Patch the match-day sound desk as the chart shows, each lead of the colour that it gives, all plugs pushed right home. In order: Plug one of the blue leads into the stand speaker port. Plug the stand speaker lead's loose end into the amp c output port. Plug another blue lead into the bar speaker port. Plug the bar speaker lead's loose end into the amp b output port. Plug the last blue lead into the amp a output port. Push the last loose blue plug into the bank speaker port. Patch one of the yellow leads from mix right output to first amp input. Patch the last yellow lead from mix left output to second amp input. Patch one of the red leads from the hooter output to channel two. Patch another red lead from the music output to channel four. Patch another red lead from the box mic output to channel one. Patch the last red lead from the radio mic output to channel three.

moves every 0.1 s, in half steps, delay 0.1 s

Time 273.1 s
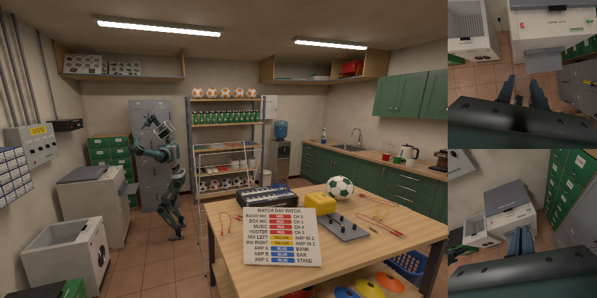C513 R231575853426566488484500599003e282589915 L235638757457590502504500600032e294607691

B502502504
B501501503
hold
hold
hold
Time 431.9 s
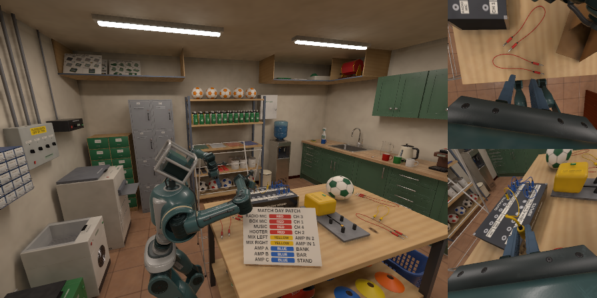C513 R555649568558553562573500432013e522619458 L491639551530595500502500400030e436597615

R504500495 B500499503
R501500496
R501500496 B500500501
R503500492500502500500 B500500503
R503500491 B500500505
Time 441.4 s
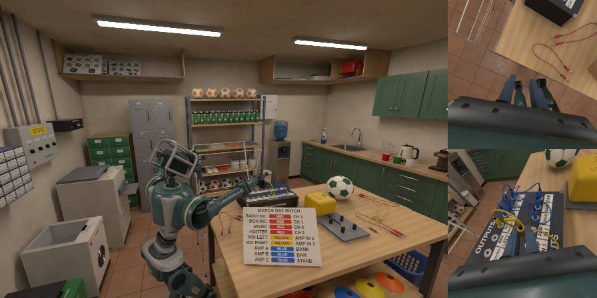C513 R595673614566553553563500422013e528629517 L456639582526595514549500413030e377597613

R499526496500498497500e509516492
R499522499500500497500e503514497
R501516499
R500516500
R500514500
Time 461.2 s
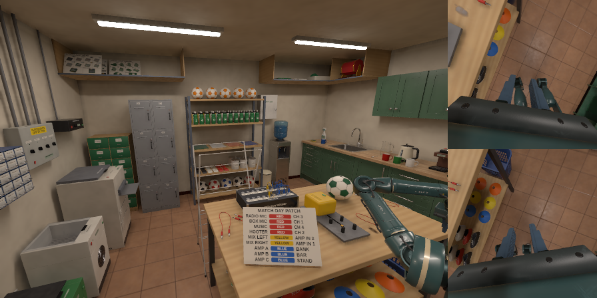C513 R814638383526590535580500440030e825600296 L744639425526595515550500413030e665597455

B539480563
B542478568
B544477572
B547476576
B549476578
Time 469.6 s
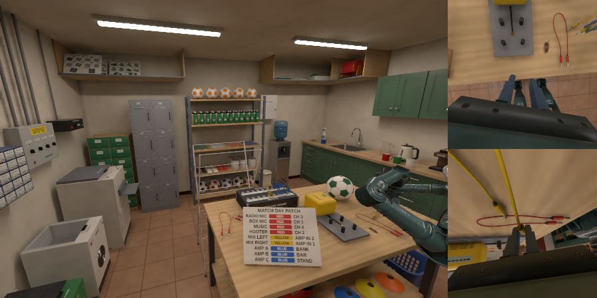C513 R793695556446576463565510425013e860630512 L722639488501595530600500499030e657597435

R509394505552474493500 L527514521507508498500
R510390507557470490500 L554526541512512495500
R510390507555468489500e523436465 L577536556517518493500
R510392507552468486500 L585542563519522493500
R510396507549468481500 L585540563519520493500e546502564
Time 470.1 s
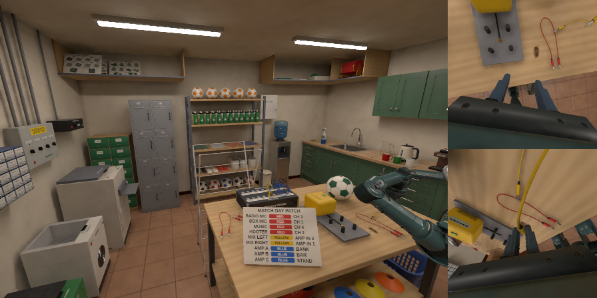C513 R796665558459591494583535457013e868612502 L736646498508592538599497487050e663598448

R510392507551466478500 L586540561519520493500e549502561
R512388508550466473500 L584540561521520494500
R514382508549466469500 L589542566523522494500
R516384509548466466500e487446473 L592542569525522495500
R521384508546470466500e486446469 L593542567525520495500
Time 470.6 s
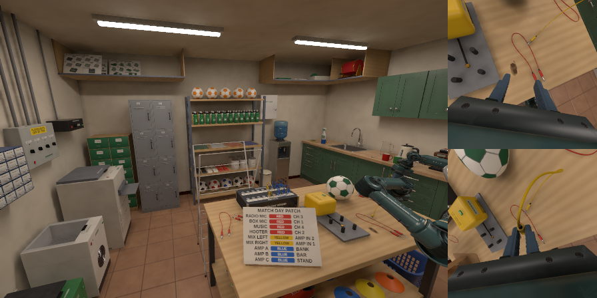C513 R799634560479594528598521503013e866598495 L760657515522583552594496467050e679601465

R523384507544474463500e486452469 L587540564523518494500
R524388509544482465500e488458469 L580542561520516496500
R522396509541488468500e490464470 L572546559518512497500
R521408508537492474500e493470473 L562560558511508497500
R517422505532496478500 L547568554
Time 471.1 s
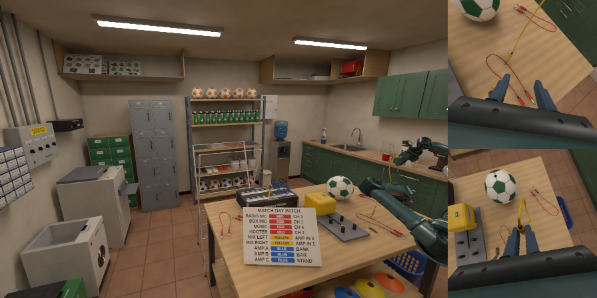C513 R806603562499579562596483523013e863587486 L782670532533572561588500453050e696612479

R511444503523498486500 L527556542
R506466502515498492500 L513538527
R504484501 L504518514
R502494501502500499500 L501506504502500501500
hold
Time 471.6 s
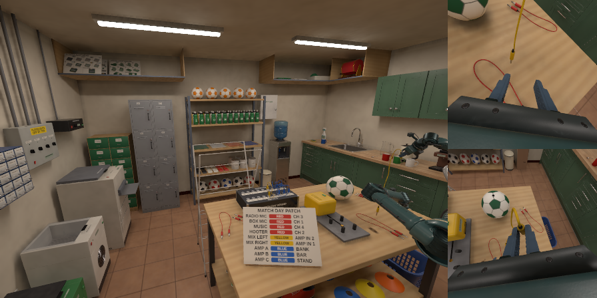C513 R808592563504568573593470522013e863585484 L788681540534571562588500452050e701619483

hold
hold
hold
hold
L498498501
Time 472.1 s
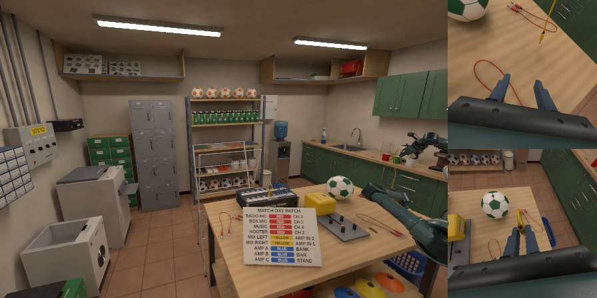C513 R808592563505568573593470522013e863585484 L788681540534571562588500452050e701619483

hold
hold
hold
hold
hold
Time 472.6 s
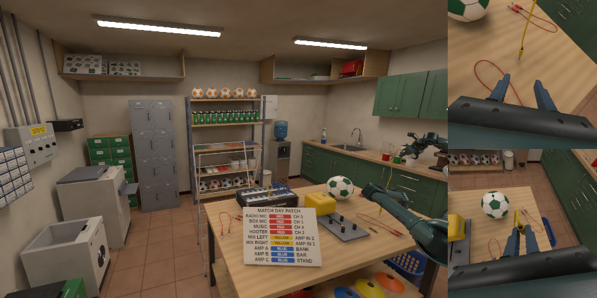C513 R808592563505568573593470522013e863585484 L788681540534571562588500452050e701619482

hold
hold
hold
hold
hold
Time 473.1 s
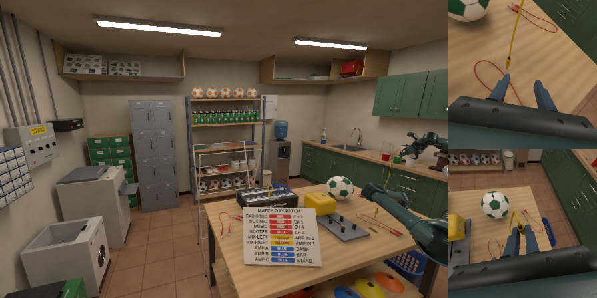C513 R808592563505568573593470522013e863585484 L788681540534571562588500452050e701619482

hold
hold
hold
hold
hold
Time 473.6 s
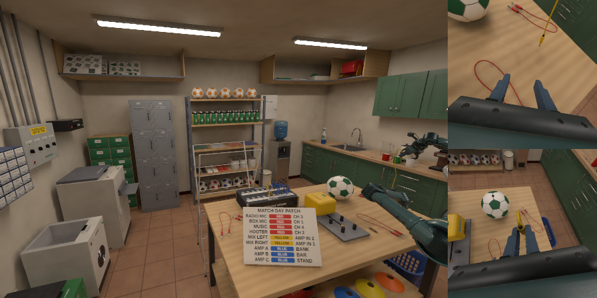C513 R808592563505568573593470522013e863585484 L788681540534571562588500452050e701619482

hold
hold
hold
hold
hold
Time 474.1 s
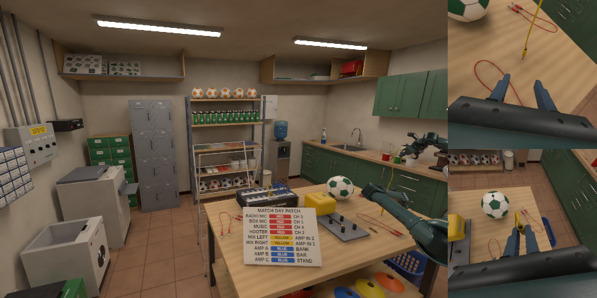C513 R808592563505568573593470522013e863585484 L788681540534571562588500452050e701619482

hold
hold
hold
hold
hold
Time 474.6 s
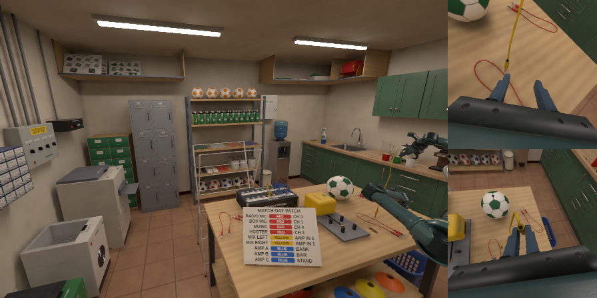C513 R808592563505568573593470522013e863585484 L788681540534571562588500452050e701619482

hold
hold
hold
hold
hold
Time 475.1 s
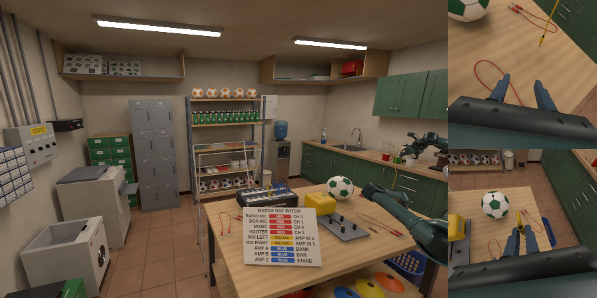C513 R808592563505568573593470522013e863585484 L788681540534571562588500452050e701619482

hold
hold
hold
hold
hold
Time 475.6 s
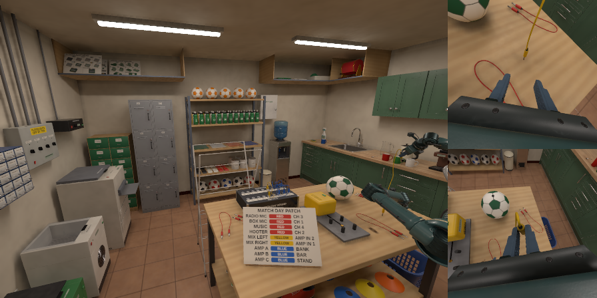C513 R808592563505568573593470522013e863585484 L788681540534571562588500452050e701619482

hold
hold
hold
hold
hold
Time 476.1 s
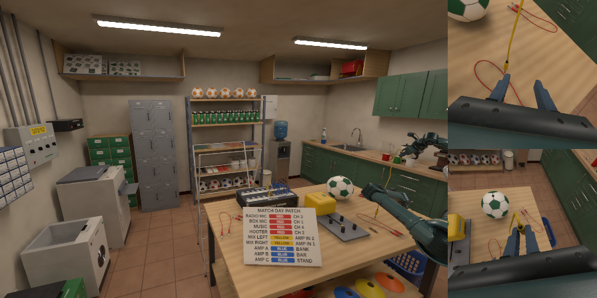C513 R808592563505568573593470522013e863585484 L788681540534571562588500452050e701619482

hold
hold
hold
hold
hold
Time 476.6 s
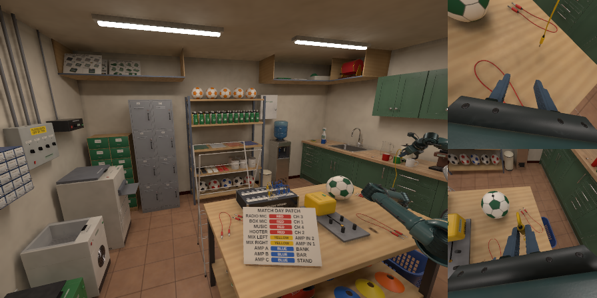C513 R808592563505568573593470522013e863585484 L788681540534571562588500452050e701619482

hold
hold
hold
hold
R500508500
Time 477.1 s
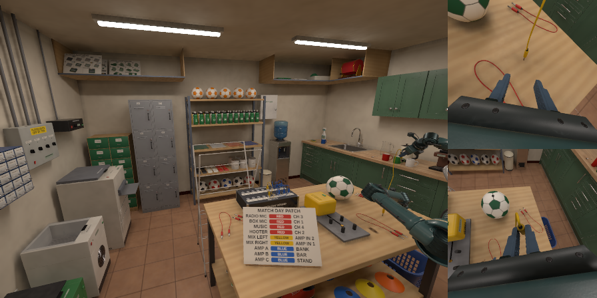C513 R808592563505568573593470522013e863585484 L788681540534571562588500452050e701619482

R500514500
R499516502
R500514500
R500508500
hold
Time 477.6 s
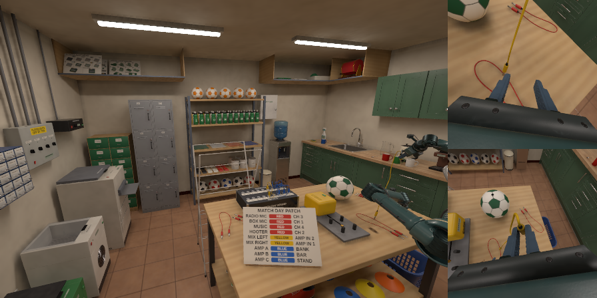C513 R808595563505568573593470522013e865586485 L788681540534571562588500452050e701619482

hold
hold
hold
hold
hold
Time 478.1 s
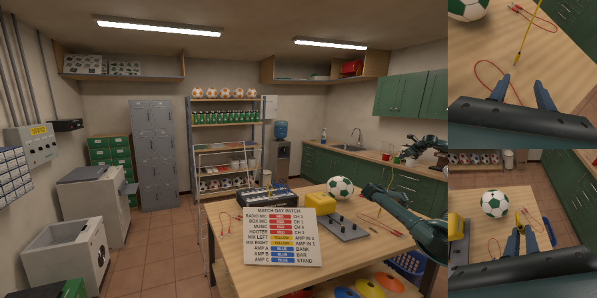C513 R808595563505568573593470522013e865586485 L788681540534571562588500452050e701619482

hold
hold
hold
hold
hold
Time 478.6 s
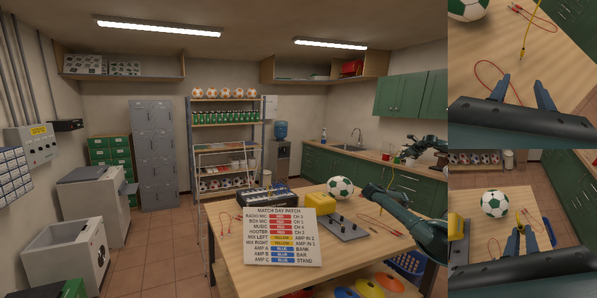C513 R808595563505568573593470522013e865586485 L788681540534571562588500452050e701619482

hold
hold
hold
hold
hold
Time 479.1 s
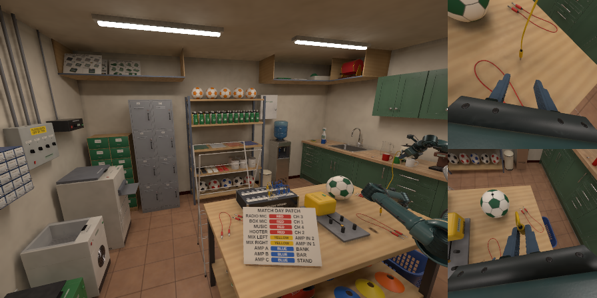C513 R808595563505568573593470522013e865586485 L788681540534571562588500452050e701619482

hold
hold
hold
hold
hold
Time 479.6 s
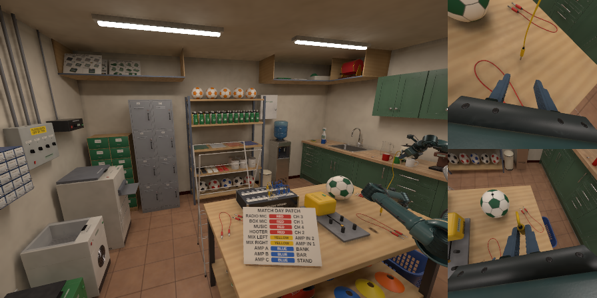C513 R808595563505568573593470522013e865586485 L788681540534571562588500452050e701619482

hold
hold
hold
hold
hold
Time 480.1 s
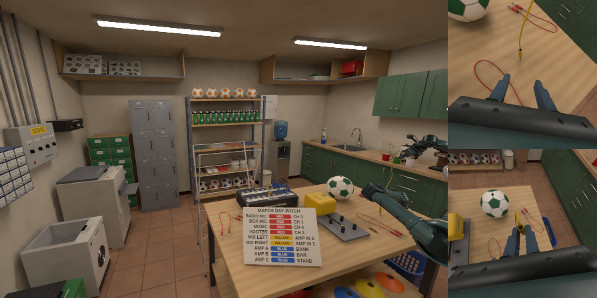C513 R808595563505568573593470522013e865586485 L788681540534571562588500452050e701619482

hold
hold
hold
hold
R499498498
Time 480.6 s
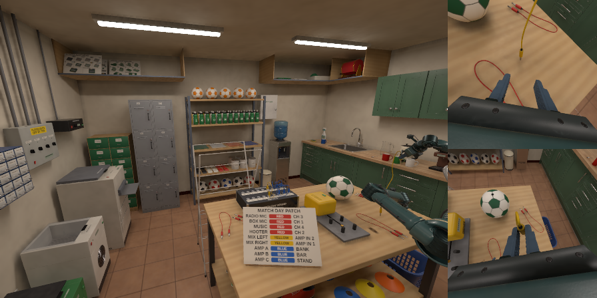C513 R808595563505568573593470522013e865586485 L788681540534571562588500452050e701619482

R499494496
R498490491
R499488489
R497490489e501504504
R498492487e502508507
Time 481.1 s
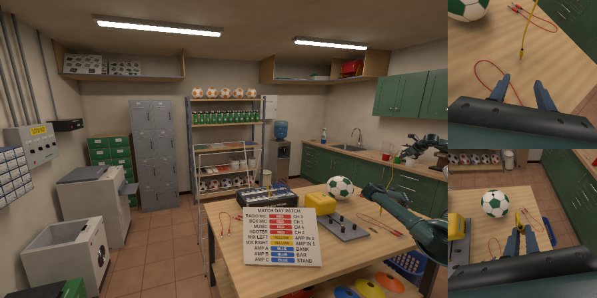C513 R808593561505568573593470522013e864586484 L788681540534571562588500452050e701619482

R498494487
R498496487
R498498487
R498500487
R500502487
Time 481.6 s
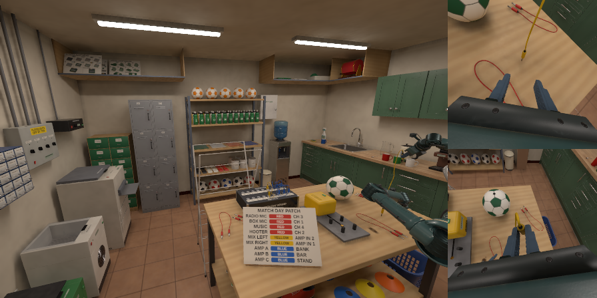C513 R807592558505568573593470522013e865586484 L788681540534571562588500452050e701619482

R499504489
R500510494
R499514498
R500514500
R500510500
